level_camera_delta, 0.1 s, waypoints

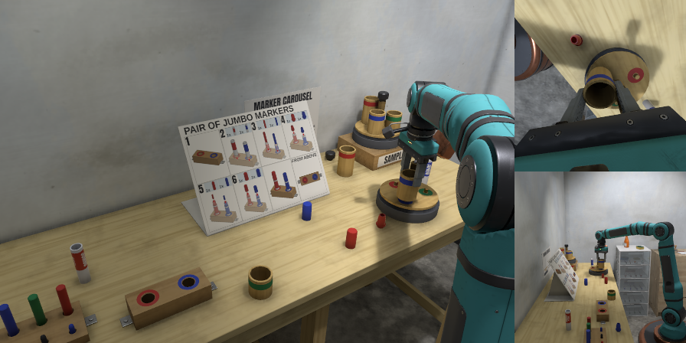R 424 554 966, 0 100 0, -23 0 97, 53. Camera 1483, 0 49 87, 100 0 0

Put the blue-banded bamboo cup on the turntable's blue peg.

R500510500500499500490
